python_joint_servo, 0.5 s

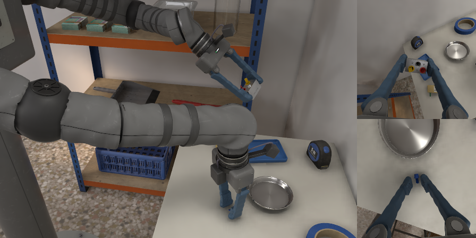R joints 73 -3 -90 30 -123 84 -30, 689 -21 19, 6 6 -100, 64 -77 -1, 22. L joints 54 46 -57 107 49 -79 48, 695 237 207, 79 -4 -61, -33 -87 -38, 49. Camera 696 -534 614, -21 80 -56, 97 26 0
right.servo_j([1.280, -0.049, -1.566, 0.528, -2.149, 1.474, -0.528])
right.gripper.move(0.022)
left.servo_j([0.935, 0.802, -1.003, 1.865, 0.860, -1.376, 0.833])
left.gripper.move(0.049)

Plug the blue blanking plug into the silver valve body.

right.servo_j([1.277, -0.050, -1.573, 0.545, -2.158, 1.472, -0.506])
left.servo_j([0.936, 0.802, -1.002, 1.866, 0.860, -1.376, 0.833])
left.gripper.move(0.039)
